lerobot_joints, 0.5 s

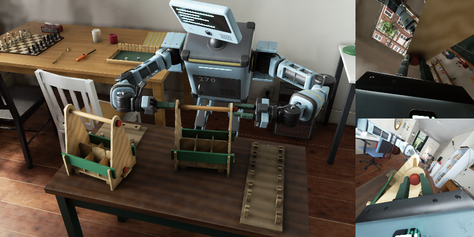R joints 109 34 -61 67 -25 70 -118, 619 -94 280, -12 99 -1, 73 9 68, 27. L joints 123 56 -90 88 3 52 113, 588 167 280, 11 -99 4, 91 8 -42, 27. Torso joints 319. Base. Camera 1741 263 1010, -79 -24 -56, -27 96 -2
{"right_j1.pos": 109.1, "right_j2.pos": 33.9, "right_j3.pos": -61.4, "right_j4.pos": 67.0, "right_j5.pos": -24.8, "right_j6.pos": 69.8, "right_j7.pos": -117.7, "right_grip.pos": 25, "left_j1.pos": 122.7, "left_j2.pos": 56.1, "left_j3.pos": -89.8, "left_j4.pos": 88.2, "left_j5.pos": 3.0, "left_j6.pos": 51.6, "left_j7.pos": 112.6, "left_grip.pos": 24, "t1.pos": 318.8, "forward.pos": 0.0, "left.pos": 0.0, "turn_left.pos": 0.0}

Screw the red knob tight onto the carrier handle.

{"right_j1.pos": 115.1, "right_j2.pos": 35.9, "right_j3.pos": -73.0, "right_j4.pos": 67.0, "right_j5.pos": -15.6, "right_j6.pos": 67.9, "right_j7.pos": -65.1, "right_grip.pos": 0, "left_j1.pos": 113.4, "left_j2.pos": 55.7, "left_j3.pos": -76.3, "left_j4.pos": 88.6, "left_j5.pos": -7.5, "left_j6.pos": 51.2, "left_j7.pos": 62.8, "left_grip.pos": 0, "t1.pos": 319.0, "forward.pos": 0.0, "left.pos": 0.2, "turn_left.pos": 0.0}
